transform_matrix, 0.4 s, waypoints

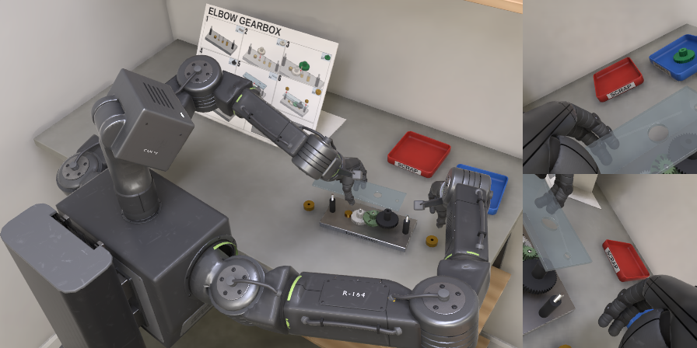R 533 -316 944, 0 0 -100, 77 64 0, 27, tips 12 19 105, 20 59 105, 5 59 105, -8 34 55, -18 33 50. L 488 -142 947, 6 -23 -97, -97 -26 0, 36, tips 13 -11 104, 20 -64 105, 5 -56 105, -8 -34 50, -18 -33 45. Base. Camera -303 -671 1909, 51 52 -69, 66 -75 -8
right matrix: -0.636 0.771 0.001 0.533 0.771 0.636 0.000 -0.316 -0.001 0.001 -1.000 0.944; gripper: 0.027; thumb: 0.012 0.019 0.105; index: 0.020 0.059 0.105; middle: 0.005 0.059 0.105; ring: -0.008 0.034 0.055; little: -0.018 0.033 0.050
left matrix: 0.252 -0.966 0.061 0.488 -0.939 -0.259 -0.225 -0.142 0.233 -0.001 -0.972 0.947; gripper: 0.036; thumb: 0.013 -0.011 0.104; index: 0.020 -0.064 0.105; middle: 0.005 -0.056 0.105; ring: -0.008 -0.034 0.050; little: -0.018 -0.033 0.045
base: 0.000 0.000 0.000

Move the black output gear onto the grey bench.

right matrix: -0.594 0.805 0.002 0.518 0.805 0.594 -0.004 -0.261 -0.004 -0.001 -1.000 0.954; gripper: 0.028; index: 0.020 0.059 0.106; ring: -0.008 0.034 0.056
left matrix: 0.251 -0.966 0.057 0.469 -0.941 -0.257 -0.221 -0.032 0.228 0.001 -0.974 0.951; gripper: 0.021; thumb: 0.014 -0.023 0.103; index: 0.020 -0.059 0.104; middle: 0.005 -0.050 0.103; ring: -0.008 -0.035 0.048; little: -0.018 -0.034 0.043
